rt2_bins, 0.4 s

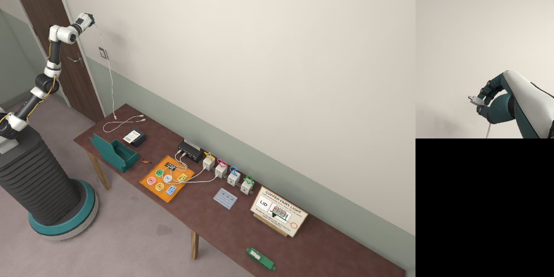R 701 -192 867, 75 33 -58, 60 2 80, 6, tips 15 36 125, 24 58 126, 6 55 125, -10 43 56, -22 42 51. Base. Camera -165 -1634 1617, 55 35 -76, 58 -81 4

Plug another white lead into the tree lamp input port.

0 128 129 128 128 128 128 255 128 128 128 128 128 128 128 128 128 128 128 128 128 128 128 128 127 128
